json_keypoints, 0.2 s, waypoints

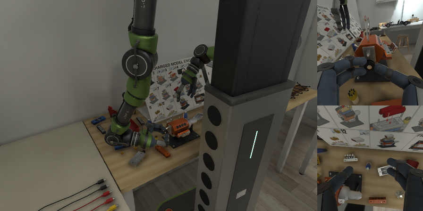R 309 -48 912, 15 9 -98, 26 -96 -5, 73, tips 0 -46 145, 12 44 147, -12 44 147. L 159 137 843, 17 -97 -16, -97 -14 -21, 14, tips 0 16 129, 12 -15 130, -12 -14 131. Base. Camera -519 488 1421, 79 -36 -50, -43 -90 -3
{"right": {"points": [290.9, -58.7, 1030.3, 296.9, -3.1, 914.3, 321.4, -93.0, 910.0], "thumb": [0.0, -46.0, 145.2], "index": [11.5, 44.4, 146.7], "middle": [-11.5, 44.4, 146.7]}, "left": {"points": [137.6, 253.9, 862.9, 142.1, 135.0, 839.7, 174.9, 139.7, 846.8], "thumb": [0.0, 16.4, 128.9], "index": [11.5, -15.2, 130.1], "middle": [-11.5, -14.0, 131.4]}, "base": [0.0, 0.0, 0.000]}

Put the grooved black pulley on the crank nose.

{"right": {"points": [290.8, -58.7, 1030.3, 296.8, -3.0, 914.3, 321.3, -93.3, 910.0], "thumb": [0.0, -46.3, 145.2], "index": [11.5, 44.7, 146.8], "middle": [-11.5, 44.7, 146.8]}, "left": {"points": [135.5, 248.2, 861.6, 148.7, 130.1, 842.0, 168.0, 133.3, 846.3], "thumb": [0.0, 14.3, 128.2], "index": [11.5, -12.3, 128.4], "middle": [-11.5, -12.2, 130.4]}, "base": [0.1, 0.1, 0.000]}
